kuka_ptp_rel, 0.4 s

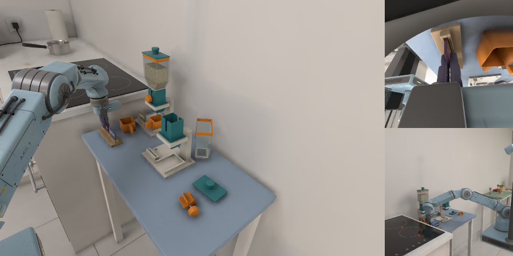R joints -46 61 8 52 -38 89 -62, 508 492 49, 0 -14 -99, 100 0 0, 3. Torso joints 448. Base. Camera 260 -329 564, 56 62 -55, 76 -64 6

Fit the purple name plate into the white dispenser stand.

PTP_REL {A1 1.47, A2 -2.57, A3 -0.42, A4 -0.71, A5 -1.05, A6 3.94, A7 -3.82}
GRIP(0.0)
